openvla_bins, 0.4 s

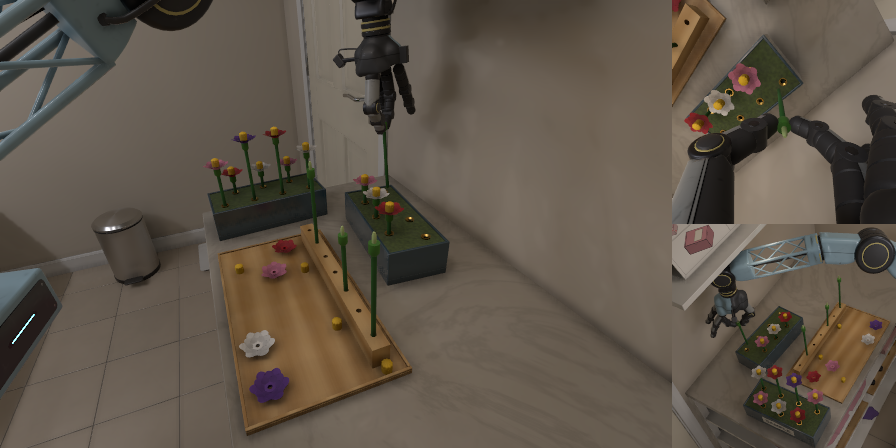R 108 -234 821, 14 86 49, 47 -50 73, 10, tips 0 -18 175, 30 95 177, 0 15 177, -30 108 170. Camera 479, -5 -86 -51

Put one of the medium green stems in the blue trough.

131 126 130 135 122 140 0 128 128 128 128 128 128 128 128 128 128 128 128
